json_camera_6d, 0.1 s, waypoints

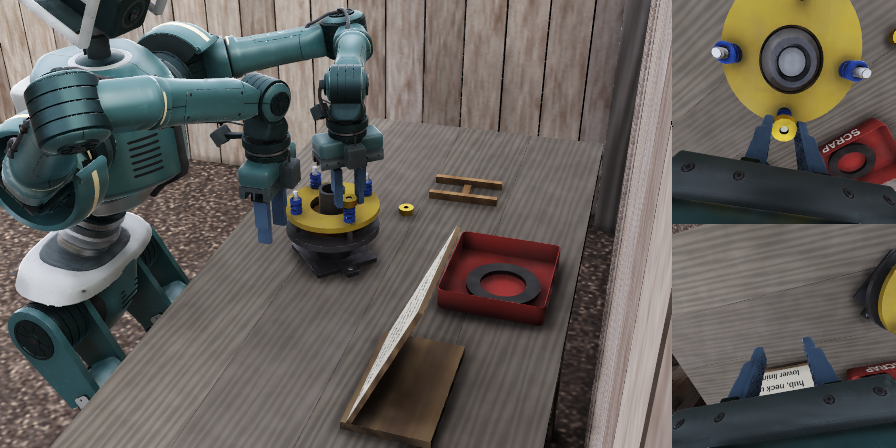R -96 3 1343, 3 86 51, 33 -49 81, 46. L 22 -45 1526, 3 86 51, 94 -20 28, 27. Base. Camera 898, -3 -86 -51
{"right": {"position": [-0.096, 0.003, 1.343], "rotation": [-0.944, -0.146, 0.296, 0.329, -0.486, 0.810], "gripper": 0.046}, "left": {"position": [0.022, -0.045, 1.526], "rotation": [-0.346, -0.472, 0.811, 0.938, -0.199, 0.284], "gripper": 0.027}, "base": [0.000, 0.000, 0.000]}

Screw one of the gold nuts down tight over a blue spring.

{"right": {"position": [-0.098, 0.004, 1.343], "rotation": [-0.945, -0.144, 0.295, 0.328, -0.480, 0.814], "gripper": 0.046}, "left": {"position": [0.022, -0.045, 1.526], "rotation": [-0.357, -0.470, 0.807, 0.934, -0.205, 0.293], "gripper": 0.041}, "base": [0.000, 0.000, 0.000]}
